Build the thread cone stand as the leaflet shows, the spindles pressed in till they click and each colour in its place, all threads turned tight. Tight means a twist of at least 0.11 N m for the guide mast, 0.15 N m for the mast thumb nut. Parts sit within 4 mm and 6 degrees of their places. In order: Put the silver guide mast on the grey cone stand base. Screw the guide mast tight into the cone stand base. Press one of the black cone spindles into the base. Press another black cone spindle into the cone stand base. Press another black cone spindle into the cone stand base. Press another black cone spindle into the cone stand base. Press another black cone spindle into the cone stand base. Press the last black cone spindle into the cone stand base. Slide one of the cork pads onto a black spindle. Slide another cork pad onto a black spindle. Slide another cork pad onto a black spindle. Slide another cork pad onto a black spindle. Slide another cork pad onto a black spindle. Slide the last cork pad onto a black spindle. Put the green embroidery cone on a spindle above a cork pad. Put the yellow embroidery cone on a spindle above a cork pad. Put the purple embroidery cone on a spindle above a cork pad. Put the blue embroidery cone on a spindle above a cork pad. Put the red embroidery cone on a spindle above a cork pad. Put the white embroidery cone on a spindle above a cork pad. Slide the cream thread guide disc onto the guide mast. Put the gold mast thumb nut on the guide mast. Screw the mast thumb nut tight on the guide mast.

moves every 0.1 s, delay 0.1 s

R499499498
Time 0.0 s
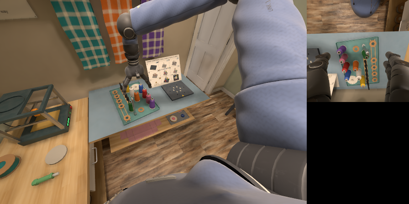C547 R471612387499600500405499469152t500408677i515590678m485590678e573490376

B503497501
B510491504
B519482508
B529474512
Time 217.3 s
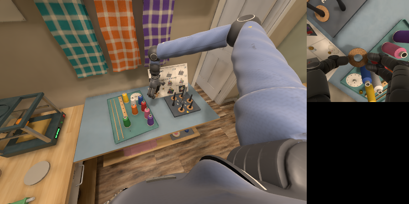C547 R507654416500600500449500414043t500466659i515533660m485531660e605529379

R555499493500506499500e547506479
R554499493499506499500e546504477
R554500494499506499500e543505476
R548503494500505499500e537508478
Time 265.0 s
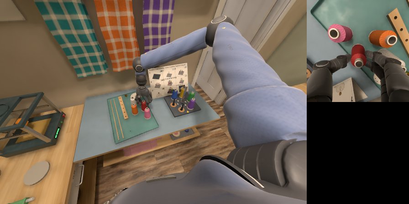C547 R478661401500600500405500531034t500471676i515528678m485528678e576527387

R534461496t500512496m500492498e537478488
R544469497i500490497m500491498e546483485
R549477497m500492498e549490483
R551483497t500511497e550496482
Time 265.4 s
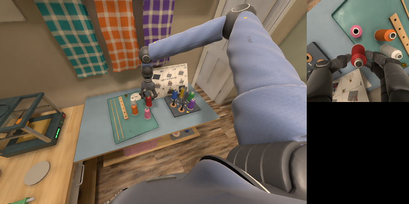C547 R497646400499600500405499531033t500472676i515528678m485528678e595519380

R553486496e549497480
R554488495e551499477
R553488495e550501475
R552488496t500510497i500491498m500493498e548503474
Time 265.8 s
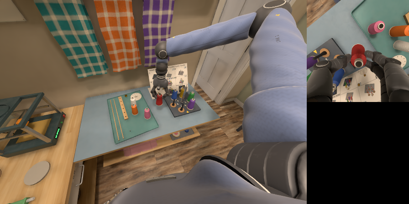C547 R517642399499600500405499531034t500471676i515528678m485528678e618518370

R553489496e547504472
R554489496e548506469
R553488496e545507468
R553489496e543509467
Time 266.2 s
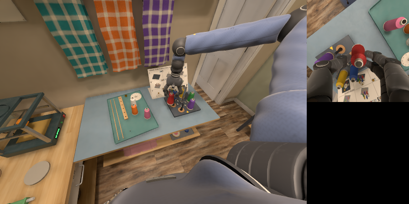C547 R540638397499600500405499531034t500471676i515528678m485528678e639520356

R551492496e540511467
R541499497e531513474
R528505497e520511483
R513504499t500509498i500492498
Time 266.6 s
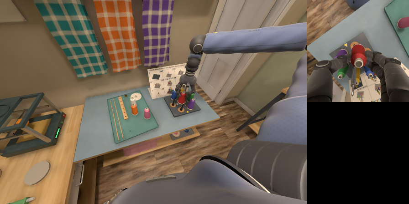C547 R560637397499600500405499531034t500471676i515528678m485528678e652525345

hold
hold
Rm500494498
Rt500508498m500495499
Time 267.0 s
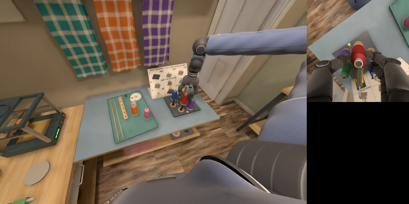C547 R562637396500600500405500531034t500471677i515528678m485528678e652525344

R500498498i500493499
R500498498t500507498
Ri500494498m500495499
Rt500506498i500494498m500496499
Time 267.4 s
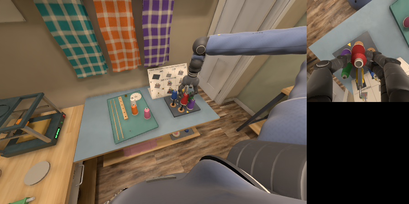C547 R563637396500600500405500531034t500471677i515528679m485528678e652525344

Rt500505498i500495498
hold
Rt500506499
R499507498t500509497i500493498m500494498
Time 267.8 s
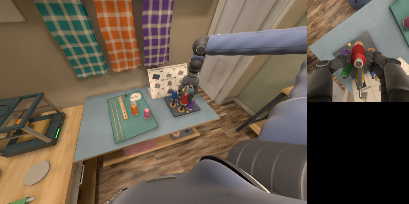C547 R563637396500600500405500531035t500471676i515528678m485528678e652525344

R498525498t500510497i500492498m500493498
R498539498
R499544499e496516508
R499540499e498515506
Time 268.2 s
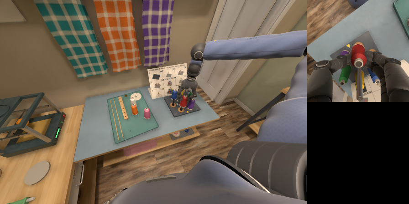C547 R562650396500600500405501531034t500471676i515528678m485528678e650530348

R499528498e500511503
R500516497t500504499i500496499m500497499
Rt500500499i500499500m500499500
Rt500499500i500502500m500502500
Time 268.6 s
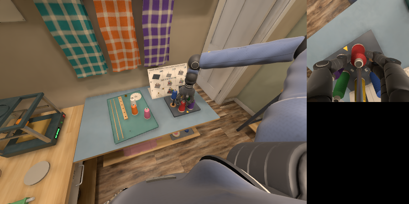C547 R562661396500600500405500531035t500471676i515528678m485528678e649533349

R499499499t500498500i500503500m500503500
Rt500497500i500504500m500504500
hold
hold
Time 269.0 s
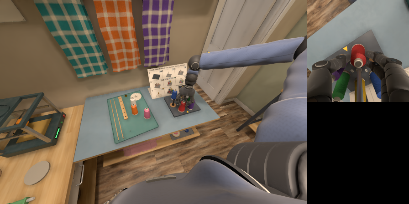C547 R562661396500600500405500531041t500468676i515531678m485531678e649533349

Rt500499500i500501500
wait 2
R497480499t500499500
R492462500
R479457501e491481505
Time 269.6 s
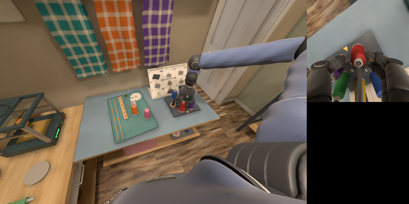C547 R561656396500600500405500531044t500466676i515533678m485532678e650531348

R465462503t500496500i500504500m500504500e479478516
R453473506e467480526
R447485508e459485531
R445495508e455490532
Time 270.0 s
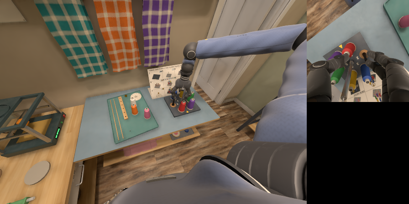C547 R545643399500600500405500531051t500462676i515536678m485536678e636522359

R445500507e454495531
R445502507e454498529
R445503506e455498526
R444503507e454499524
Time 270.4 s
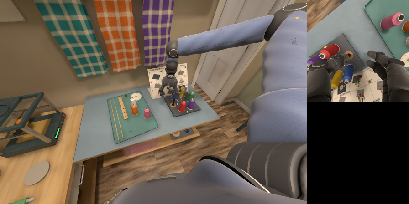C547 R522644402501600500405501531052t500462676i515536678m485536678e614519372

R445503507e453501522
R445504507e453503520
R445503507e452504518
R445503507e452505516
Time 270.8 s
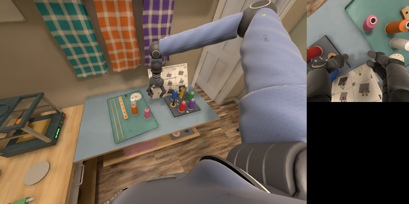C547 R498646406500600499405501531052t500462676i515536678m485536678e591518382

R445503507e451506514
R445504506e451507512
R445503507e450508510
R445504507e449508508
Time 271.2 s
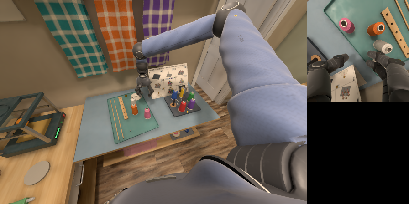C547 R474648410500600499405501531052t500462676i515536678m485536678e568520387

R447506506e450510506
R458510505e460512504
R471513503
R486508501
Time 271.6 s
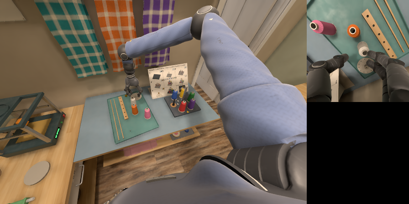C547 R455652413501600499405501531052t500462676i515536678m485536678e551524389

R496501500
hold
hold
R499515498
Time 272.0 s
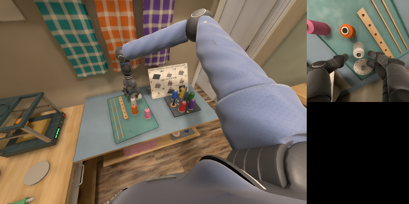C547 R453654413500600500405500531052t500462676i515536678m485536678e550525389

R498531498
R499533498
R499522500e495514502
R500512499
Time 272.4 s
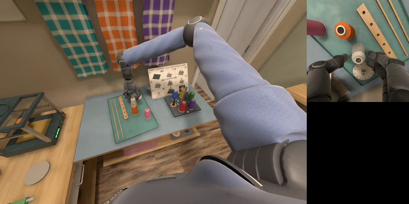C547 R452665413500600499405500531052t500462676i515536678m485536678e548533390

hold
hold
Rt500504500i500495499m500496500
Rt500510500m500495500
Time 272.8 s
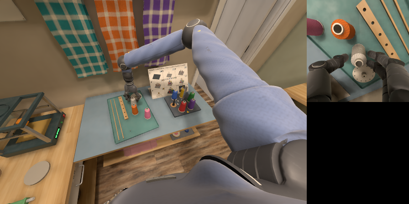C547 R452667413500600500405500531052t500462676i515536678m485536678e548533390

Rt500504500i500495500
Rt500504500i500496500m500495500
Rt500503500i500496500m500495500
Rt500501500i500499500m500500501
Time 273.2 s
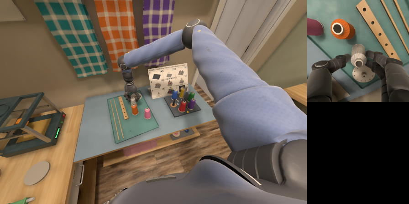C547 R452667413500600500405500531038t500469677i515530678m485530678e548533390

Rt500507498i500495499m500495499
Rt500516495i500488497m500487496
R500496498t500523492i500483495m500482494
R504483498t500520493i500485495m500484495
R510470498m500484495
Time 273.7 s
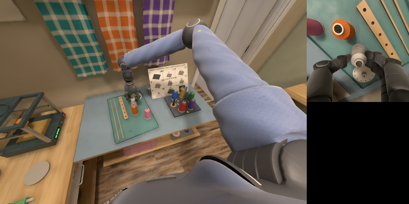C547 R453665413500600500405500531034t500472676i515528678m485529678e549532390

R524467499t500517494i500486496m500485496
R538472498500499500500t500515495i500488497m500486496e538483496
R547478498m500487497e546483494
R550483498499499500500t500514496i500489497
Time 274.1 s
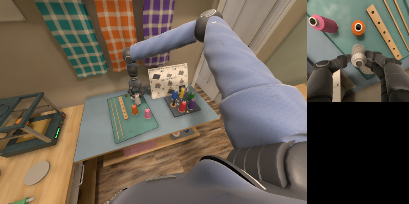C547 R468653413499600501405499530034t500472676i515528678m485529678e565523388

R550486498499498499500t500513496m500488497
R549486498
R549486498500499499500t500512496i500490497m500489497e546491488
R550486498e545491486
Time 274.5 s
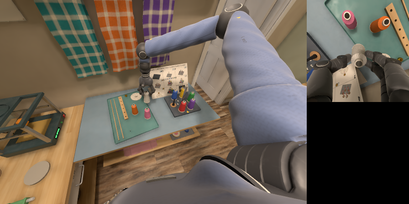C547 R490648412499600500404499528034t500472676i515528678m485529678e586519383

R550485498500498499500t500511497i500491498e545494485
R550486497m500490497e546496483
R550486498499499500500e545496481
R549486498499499499500
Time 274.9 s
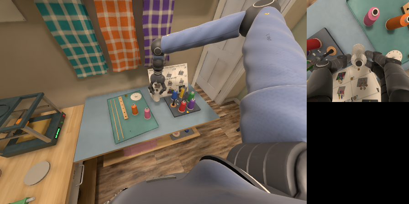C547 R512642412499600500403499526034t500472676i515528678m485529678e607517375

R549485498500498499500t500511497i500492498
R549486498t500510497m500491498
R550487497499499499500e541501476
R548489498499499499500e538501476
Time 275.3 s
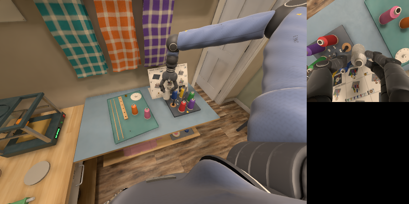C547 R533637411499600500403499524034t500471676i515528678m485529678e626517365

R538496498500499499500i500493498e528505482
R525503498e518507489
R511504499t500509497e507505496
hold
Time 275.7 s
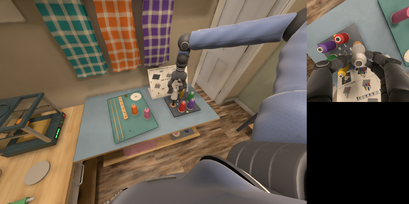C547 R545637411499600500403499523034t500471676i515528678m485529678e634518359

hold
hold
R500516498
R501535498t500511497i500492498
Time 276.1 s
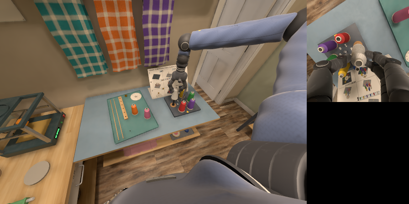C547 R546640411500600500403500523035t500471676i515528678m485529678e634519360

R501545499e496521509
R499543499e494518509
R499533499
R499522498t500508498i500494499m500493498
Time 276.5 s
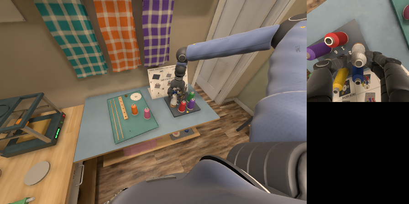C547 R546660411500600500403500523034t500471676i515528678m485529678e631527363

R499509498t500503499i500498499m500498499
Rt500499500i500501500m500501500
Rt500498500i500502500m500502500
Rt500497500i500503500m500503500
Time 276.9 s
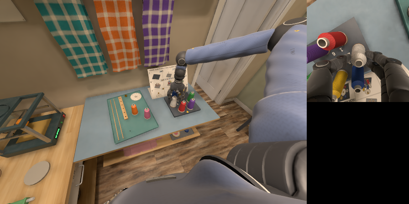C547 R546661411500600500403500523038t500470676i515530678m485531678e631529364

R499499499t500497500i500503500m500503500
hold
Rt500498500
Ri500501500
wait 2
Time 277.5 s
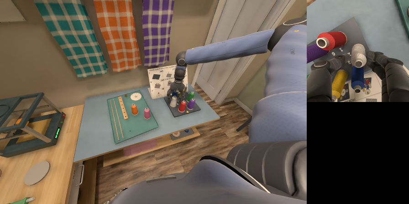C547 R546662411500600500403500523044t500466676i515533678m485534678e631529364

R498481499
R495464500m500499500e503485495
R486458503e494480500
R474462508t500504500i500496500m500495500e481483509
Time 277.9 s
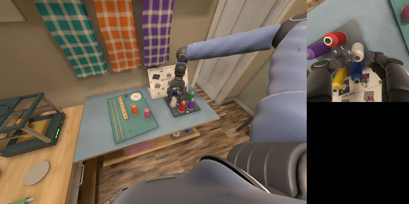C547 R542648413499600501403499523044t500466677i515533678m485533678e631523363

R461476513499499499500t500505500i500495500m500495500e467488519
R453492516t500505500i500495500m500495500e459493524
R452506517500499500500t500503499m500497499e456500525
R453512516t500510497i500492498m500492498e455505524
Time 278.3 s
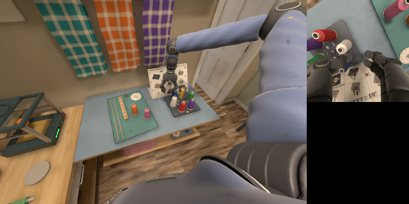C547 R525645419500600499402500522034t500471676i515528678m485528678e614519372

R454515515501498500500t500503499i500497499m500497499
R454516515t500508498i500494498m500494498
R454517515501498501500t500496502i500503501m500503501
R455518515e455513517
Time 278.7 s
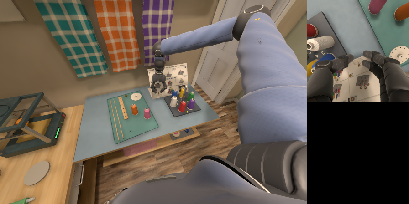C547 R505653426500600499402500519022t500478675i515523677m485523676e594523382

R455518515501499501500
R454517515501499500500
R454517516501499500500t500499500
R454517516501498501500
